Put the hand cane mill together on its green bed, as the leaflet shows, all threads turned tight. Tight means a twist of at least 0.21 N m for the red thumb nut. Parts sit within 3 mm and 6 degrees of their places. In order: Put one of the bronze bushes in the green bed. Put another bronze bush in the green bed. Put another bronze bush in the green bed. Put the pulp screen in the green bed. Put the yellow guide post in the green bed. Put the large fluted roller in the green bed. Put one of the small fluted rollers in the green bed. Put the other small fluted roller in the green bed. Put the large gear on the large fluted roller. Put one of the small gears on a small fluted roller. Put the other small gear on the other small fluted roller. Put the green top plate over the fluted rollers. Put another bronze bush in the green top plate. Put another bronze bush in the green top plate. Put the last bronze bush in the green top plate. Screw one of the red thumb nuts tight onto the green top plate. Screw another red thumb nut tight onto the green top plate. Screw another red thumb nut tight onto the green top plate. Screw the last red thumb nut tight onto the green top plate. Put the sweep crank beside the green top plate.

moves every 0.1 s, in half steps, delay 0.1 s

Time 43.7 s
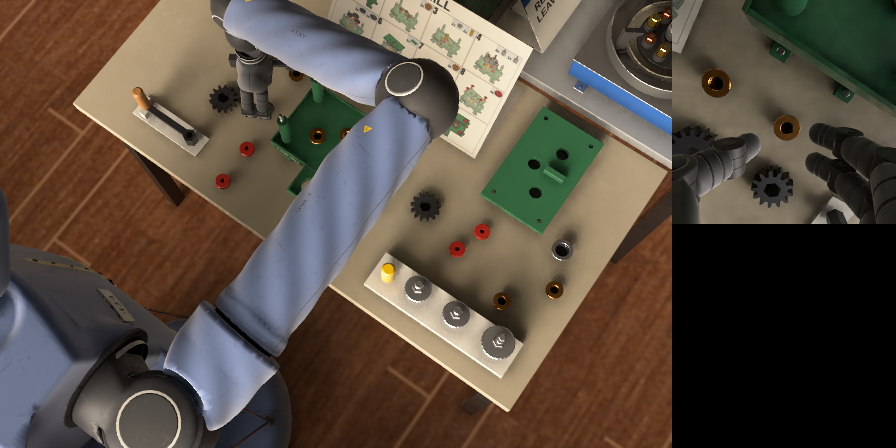C574 R440919441500600499486499401044t500466677i515533678m485532678e511785375

R496512500
hold
hold
hold
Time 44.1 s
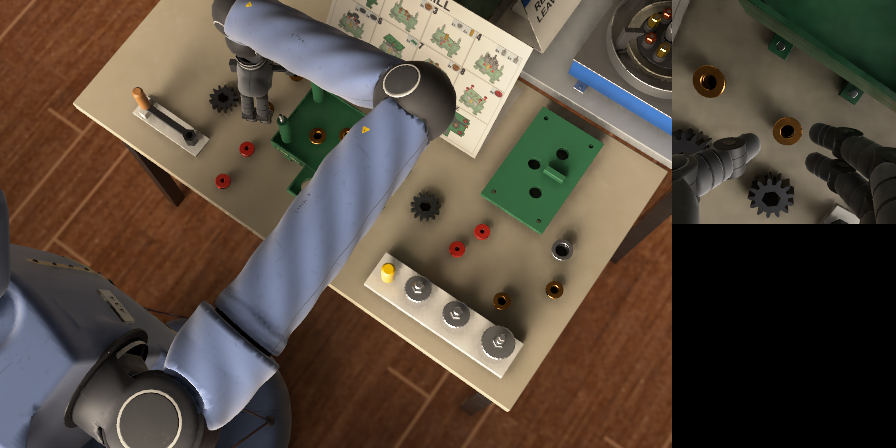C574 R439922441500600500486500401044t500466677i515533678m485532678e511788376

R496516498
R496536496
R496546494
R498542496
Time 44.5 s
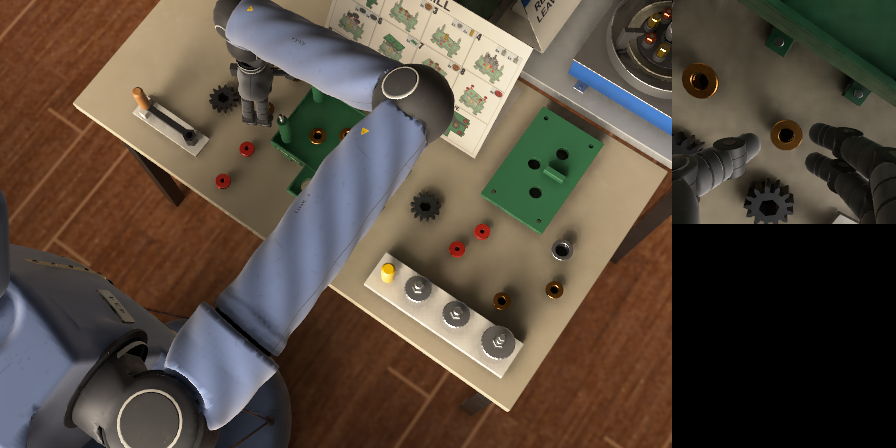C574 R439927441500600500486500401044t500466677i515533678m485532678e510791376

R498530498
R498518498
R498508500
hold
